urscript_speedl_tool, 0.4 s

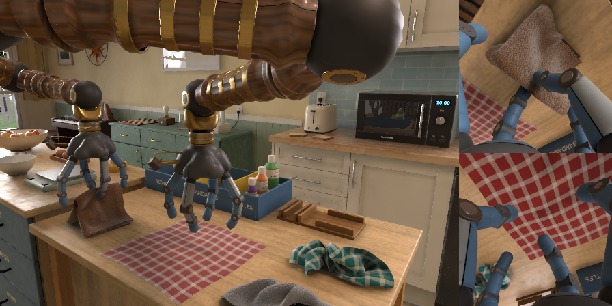R -63 329 743, 0 100 0, 37 0 93, 44, tips 0 -47 179, 85 0 179, 0 17 179, -69 0 179. L -400 333 941, 0 100 0, -80 0 60, 6, tips 0 8 178, 95 0 179, 0 -17 180, -95 0 179. Base. Camera 437, 0 23 97, 100 0 0

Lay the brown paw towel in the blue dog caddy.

speedl(in_tool([0.000, 0.000, 0.000, 0.00, 0.00, 0.00]), a=5) # right
rq_move(197) # right
set_thumb([0.000, 0.000, 0.000]) # right
set_index([0.000, 0.000, 0.000]) # right
set_middle([0.000, 0.000, 0.000]) # right
set_ring([0.000, 0.000, 0.000]) # right
speedl(in_tool([-0.034, -0.001, -0.081, 0.00, 0.00, 0.00]), a=5) # left
rq_move(255) # left
set_thumb([0.000, 0.000, 0.000]) # left
set_index([0.000, 0.000, 0.000]) # left
set_middle([0.000, 0.000, 0.000]) # left
set_ring([0.000, 0.000, 0.000]) # left
set_base([0.000, 0.000, 0.000])
